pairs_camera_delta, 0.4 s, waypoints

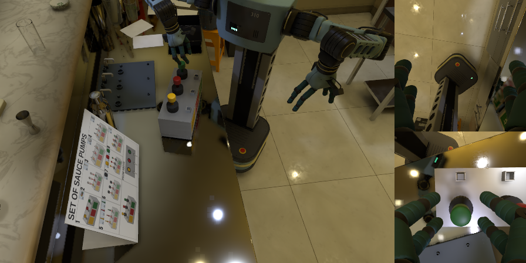R -56 -329 1196, 31 61 73, -16 79 -59, 46, tips 18 -31 131, 19 31 131, -19 31 131, -19 -31 131. L 382 -106 910, 0 60 80, -96 22 -16, 112, tips 19 66 131, 19 -66 131, -19 -66 131, -19 66 131. Base. Camera 1000, 0 -60 -80

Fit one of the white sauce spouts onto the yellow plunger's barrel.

R: position x=-25 y=+1 z=-6 rotation rx=-0.1 ry=+6.1 rz=+7.3 grip=-15 thumb thumb_x=+0 thumb_y=+5 thumb_z=+0 index index_x=+0 index_y=-10 index_z=+0 middle middle_x=+0 middle_y=-5 middle_z=+0 ring ring_x=+0 ring_y=+10 ring_z=+0 | L: position x=+0 y=+0 z=+0 | base forward=+0 left=+0 turn_left=+0.0
